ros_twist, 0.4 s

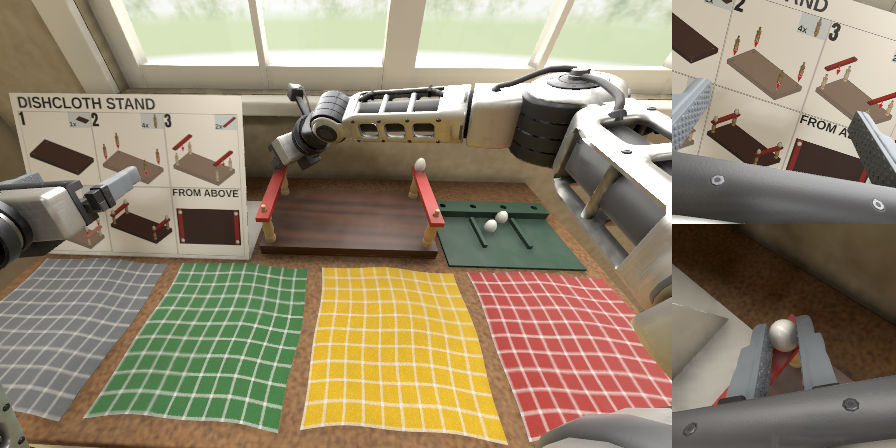R 663 -75 117, 67 37 -64, 49 -87 0, 21. L 507 202 217, 96 -17 -21, -18 -98 0, 110. Base. Head -18 42. Camera 119 -26 406, 71 -23 -67, -31 -95 0

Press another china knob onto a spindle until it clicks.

right_twist: {linear: {x: 0.001, y: 0.000, z: -0.020}, angular: {x: 0.00, y: 0.00, z: 0.00}}
right_gripper: {position: 0.000}
left_twist: {linear: {x: 0.000, y: 0.000, z: 0.000}, angular: {x: 0.00, y: 0.00, z: 0.00}}
left_gripper: {position: 0.110}
cmd_vel: {linear: {x: 0.000, y: 0.000}, angular: {z: 0.000}}
head: {pan: 0.00, tilt: 0.00}
